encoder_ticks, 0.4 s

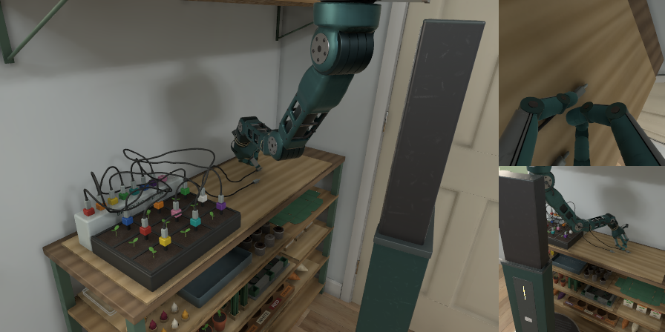R joints 39 29 64 1 -55 112, 469 -420 903, -15 -63 -76, -93 -17 32, 17, tips 0 -15 152, -11 -6 132, -19 11 152. Torso joints 774. Base. Camera -101 779 1476, 41 -82 -41, -89 -46 3
2489,2375,2773,2057,1425,3327,17,0,-15,152,-11,-6,132,-19,11,152,774,0,0,2048

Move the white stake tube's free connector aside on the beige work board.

2492,2414,2702,2045,1425,3329,16,0,-15,152,-10,-7,131,-19,11,153,774,0,0,2048
